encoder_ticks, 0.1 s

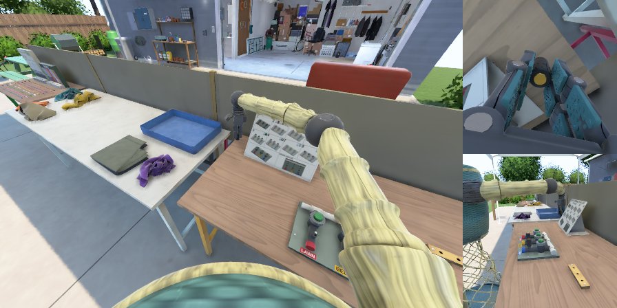R joints 94 15 79 54 -82 -84 -54, 980 -48 103, 1 -1 -100, 100 4 1, 24. Torso joints 606. Base. Head 0 41. Camera 135 0 663, 76 -1 -65, -1 -100 0
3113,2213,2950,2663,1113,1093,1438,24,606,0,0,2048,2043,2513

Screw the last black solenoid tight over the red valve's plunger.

3144,2250,2945,2740,1129,1081,1475,18,606,0,0,2048,2043,2513
